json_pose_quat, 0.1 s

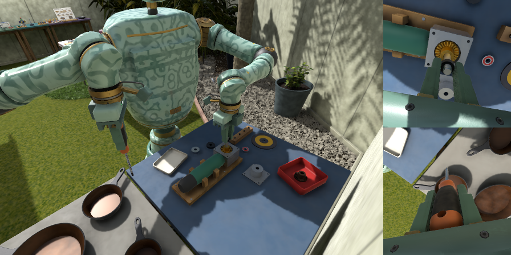R 399 -308 271, -1 -3 -100, 88 -47 1, 30. L 438 41 124, 0 0 -100, -11 99 0, 19. Base. Camera 830 -385 585, -67 46 -58, 60 80 -5
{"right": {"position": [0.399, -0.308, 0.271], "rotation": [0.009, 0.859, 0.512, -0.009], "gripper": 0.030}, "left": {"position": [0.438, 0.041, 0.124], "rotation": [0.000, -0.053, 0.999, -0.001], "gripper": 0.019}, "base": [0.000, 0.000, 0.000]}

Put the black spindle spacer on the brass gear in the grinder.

{"right": {"gripper": 0.000}, "left": {"position": [0.437, 0.041, 0.122], "rotation": [0.001, -0.053, 0.999, -0.002], "gripper": 0.000}}
